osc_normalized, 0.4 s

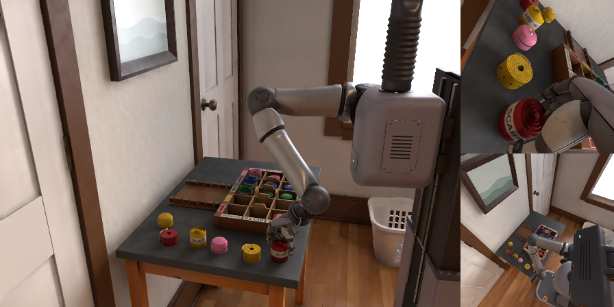R 293 -36 42, 0 0 -100, 79 -61 0, 41, tips 12 2 104, 12 76 106, 5 37 62, -8 34 55. Base. Camera 281 902 679, 14 -92 -36, -99 -15 -2

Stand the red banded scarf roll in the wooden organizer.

[0.000, 0.000, 0.000, 0.000, 0.000, 0.000, 0.26, -0.001, 0.050, 0.001, 0.000, -0.044, 0.001, 0.000, 0.000, 0.006, 0.000, 0.001, 0.009, 0.000, 0.000, 0.000]
